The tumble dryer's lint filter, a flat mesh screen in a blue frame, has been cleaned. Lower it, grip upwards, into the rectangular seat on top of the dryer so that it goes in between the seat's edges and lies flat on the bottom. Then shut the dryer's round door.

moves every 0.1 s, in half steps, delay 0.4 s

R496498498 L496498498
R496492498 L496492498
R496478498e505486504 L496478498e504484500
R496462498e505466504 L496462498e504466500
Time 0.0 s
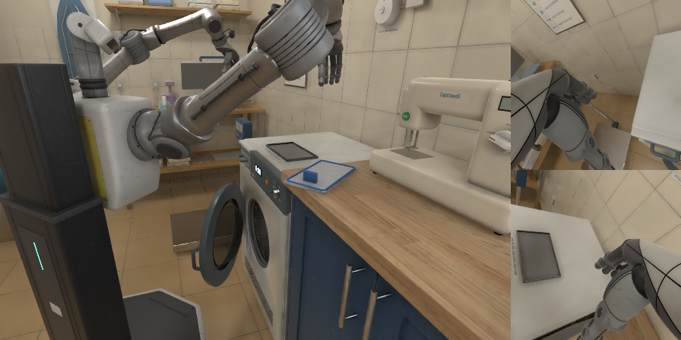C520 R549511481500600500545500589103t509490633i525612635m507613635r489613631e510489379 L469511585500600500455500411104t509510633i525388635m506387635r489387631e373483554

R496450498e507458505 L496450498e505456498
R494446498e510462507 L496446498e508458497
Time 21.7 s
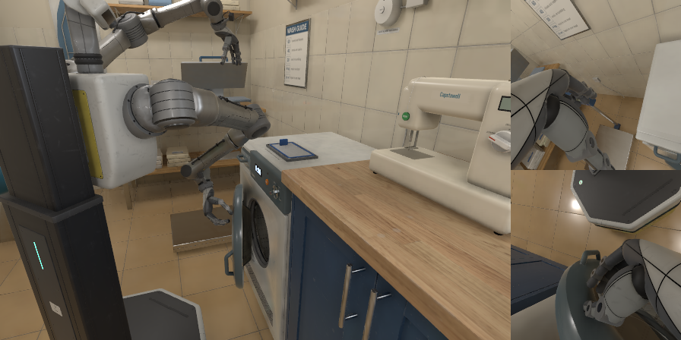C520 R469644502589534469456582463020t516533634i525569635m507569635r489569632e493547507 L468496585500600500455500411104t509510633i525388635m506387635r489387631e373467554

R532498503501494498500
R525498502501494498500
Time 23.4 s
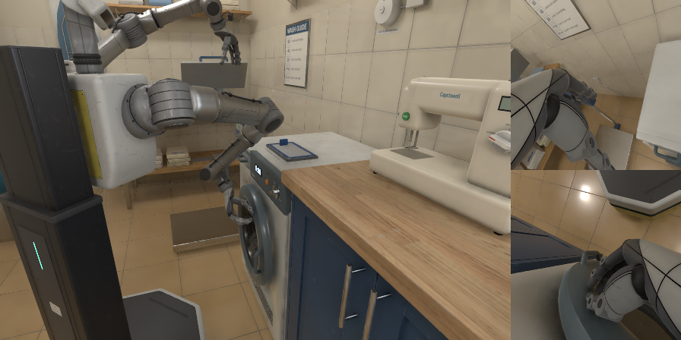C520 R491643504592535481461581457008t518544631i525569635m507569635r489569632e504541500 L468496585500600500455500411104t509510633i525388635m506387635r489387631e373468554

Rt494465505
R519502502t493462504
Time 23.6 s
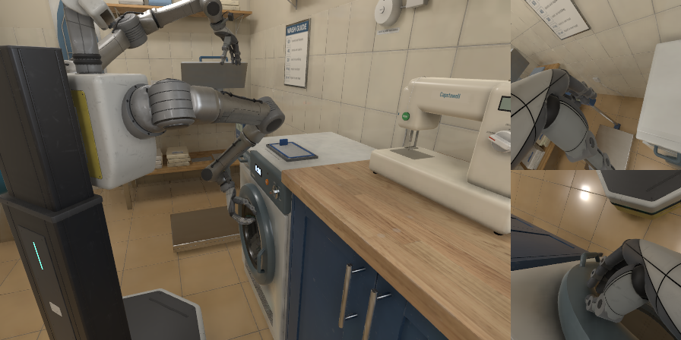C520 R493643505592535481461581457010t517542632i525569635m507569635r489569632e505541499 L468496585500600500455500411104t509510633i525388635m506387635r489387631e373468554

R502502496t493461504
R479498489t493460503
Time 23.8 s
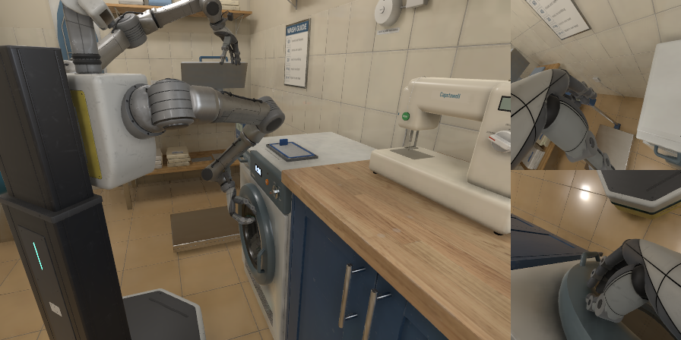C520 R493643505592534481461581457010t517543631i525569635m507569635r489569632e505540499 L468496585500600500455500411104t509510633i525388635m506387635r489387631e373468554

R450484480t494462502
R428468475t495470500e473492523
R419458471t499496500e468484528 L497496497
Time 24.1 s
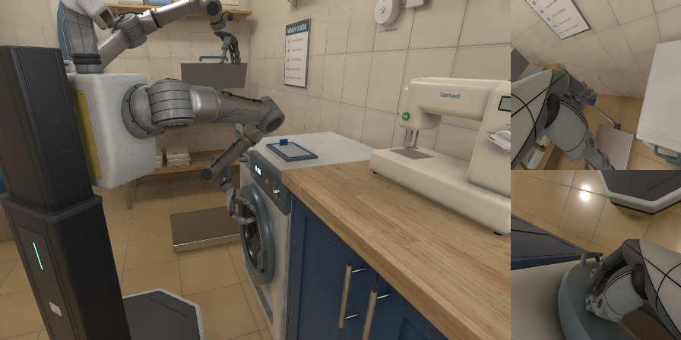C520 R493643505592535481461581457011t517542632i525569635m507569635r489569632e505541499 L468496585500600500455500411104t509510633i525388635m506387635r489387631e373468554

R424452474t504522500e472484525
R441456479t505528499
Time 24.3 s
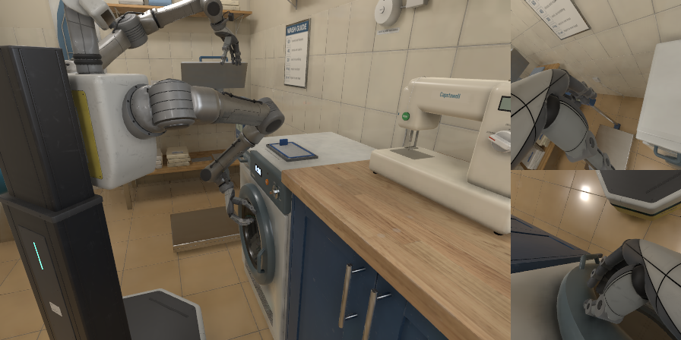C520 R491644503592534481461581457023t515530635i525569635m507569635r489569632e504541500 L469496585500600500455500411104t509510633i525388635m506387635r489387631e373468554

R456464485t504522498
R477480492
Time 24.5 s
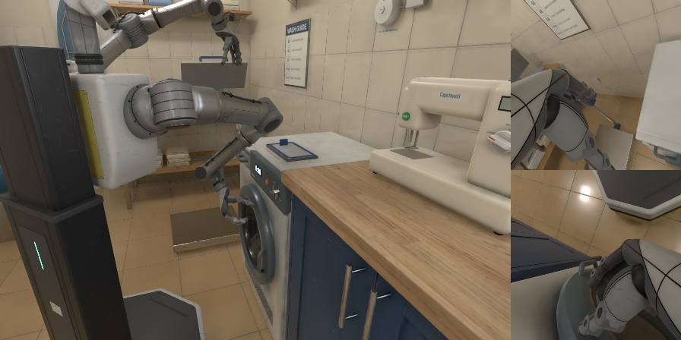C520 R484641501592534481461581457049t511503635i525569635m507569635r489569632e502540502 L469496585500600500455500411104t509510633i525388635m506387635r489387631e373467554

R491492496
L496500498
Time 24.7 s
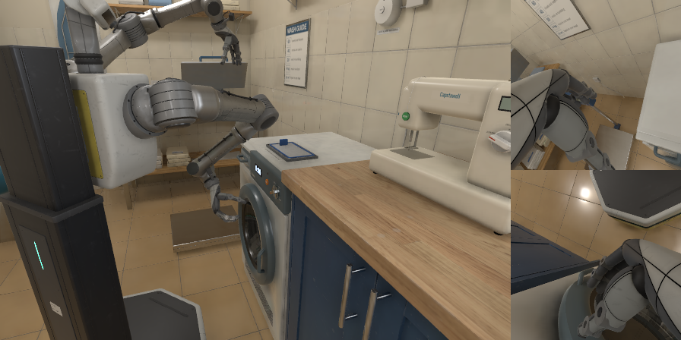C520 R476636498592534482461582457043t512510636i525569635m507569635r489569632e499539505 L469496585500600500455500411104t509510633i525388635m506387635r489387631e373467554

Rt500501500
hold
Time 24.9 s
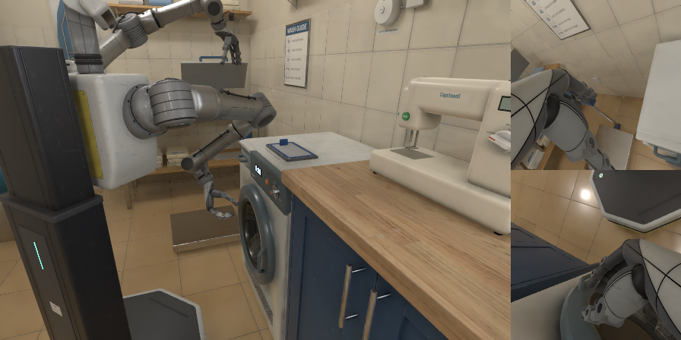C520 R472633497592534482461581457027t514525635i525569635m507569635r489569632e497537506 L468496585500600500455500411104t509510633i525388635m506387635r489387631e373467554

hold
hold
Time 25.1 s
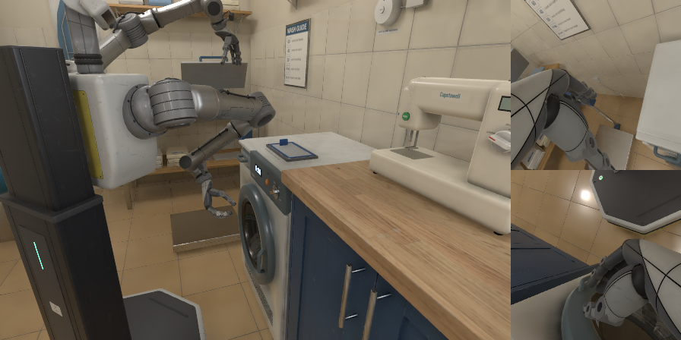C520 R470631497592534481461581457021t515531634i525569635m507569635r489569632e497537507 L469496585500600500455500411104t509510633i525388635m506387635r489387631e373468554

R501500498
hold
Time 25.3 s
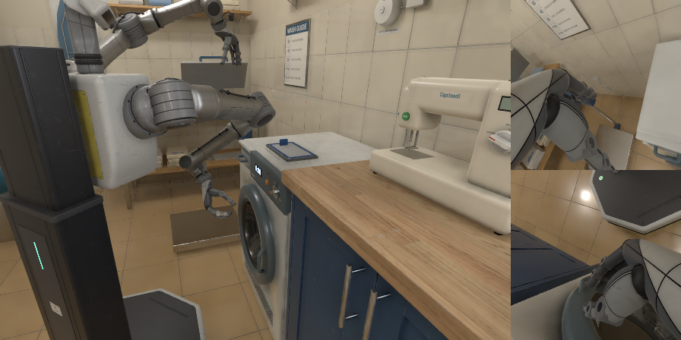C520 R470631496592534481461581457021t515532634i525569635m507569635r489569632e497537507 L468496585500600500455500411104t509510633i525388635m506387635r489387631e373468554

hold
hold
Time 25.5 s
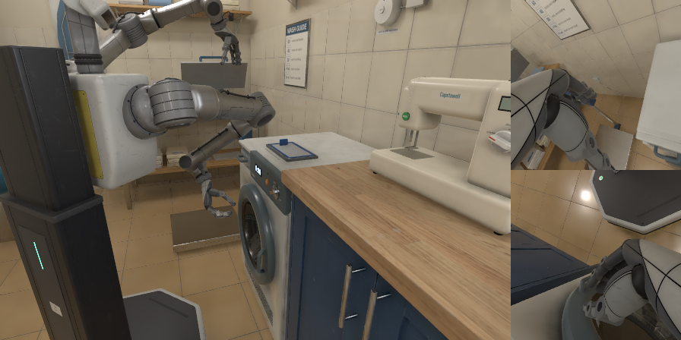C520 R470631496592534481461581457021t515532634i525569635m507569635r489569632e497537507 L468496585500600500455500411104t509510633i525388635m506387635r489387631e373468554

hold
hold
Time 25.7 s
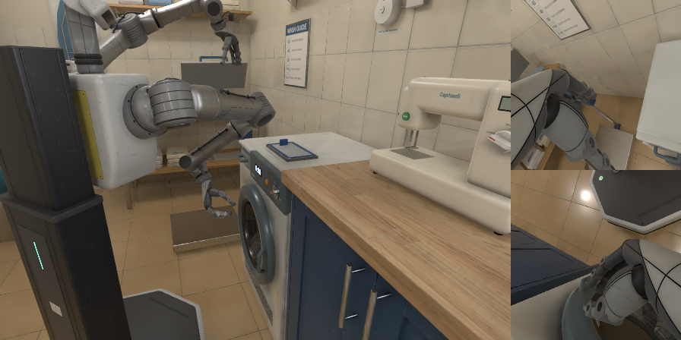C520 R470631496592534481461581457021t516532634i525569635m507569635r489569632e497537507 L468496585500600500455500411104t509510633i525388635m506387635r489387631e373468554

hold
hold
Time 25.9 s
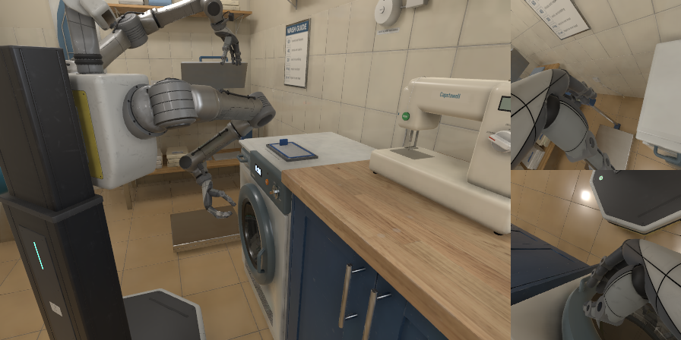C520 R470631496592534481461581457021t516532634i525569635m507569635r489569632e497537506 L468496585500600500455500411104t509510633i525388635m506387635r489387631e373468554

hold
hold
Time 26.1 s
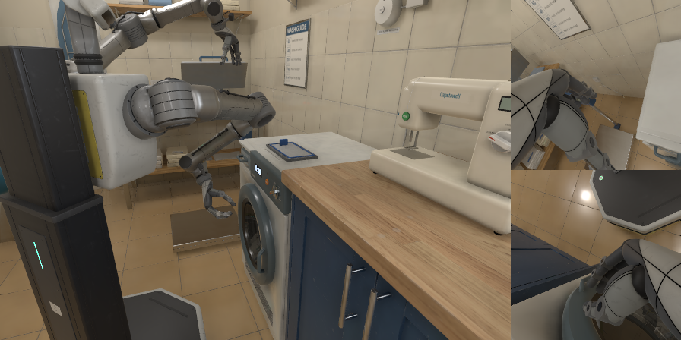C520 R470631496592534481461581457021t516532634i525569635m507569635r489569632e497537506 L468496585500600500455500411104t509510633i525388635m506387635r489387631e373468554

done
